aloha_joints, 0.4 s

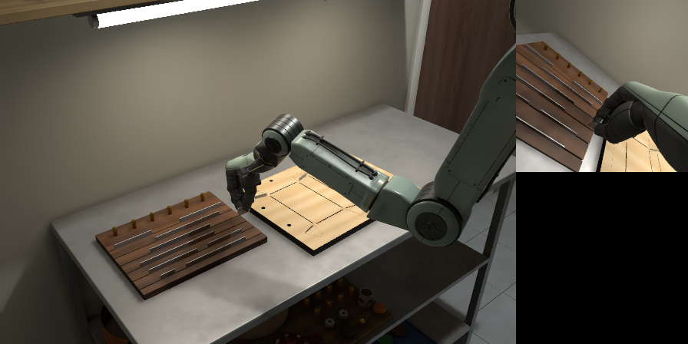R joints -23 9 100 -13 -74 19, 608 189 82, 1 -2 -100, 100 5 1, 0, tips 19 48 149, 30 64 150, 8 65 149, -14 50 70. Torso joints 737. Camera -299 771 798, 71 -49 -50, -57 -82 -1
[-0.395, 0.162, 1.738, -0.235, -1.288, 0.335, 0.00, 0.019, 0.048, 0.149, 0.030, 0.064, 0.150, 0.008, 0.065, 0.149, -0.014, 0.050, 0.070, 0.737]

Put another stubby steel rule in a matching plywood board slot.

[-0.228, 0.026, 1.922, -0.238, -1.336, 0.203, 0.00, 0.021, 0.057, 0.145, 0.029, 0.058, 0.148, 0.008, 0.062, 0.148, -0.014, 0.051, 0.067, 0.737]
